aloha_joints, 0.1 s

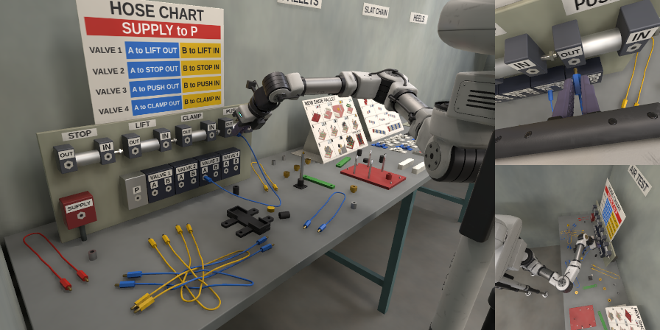R joints 34 105 -84 112 -117 74 75, 805 208 235, 70 13 -71, 17 -98 -1, 12. Torso joints 610. Base. Camera -50 710 504, 79 -50 -36, -53 -85 2
[0.601, 1.835, -1.474, 1.961, -2.040, 1.296, 1.313, 0.11, 0.610, 0.000, 0.000, 0.000]

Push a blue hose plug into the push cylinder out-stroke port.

[0.592, 1.835, -1.476, 1.940, -2.031, 1.293, 1.297, 0.00, 0.610, 0.000, 0.000, 0.000]
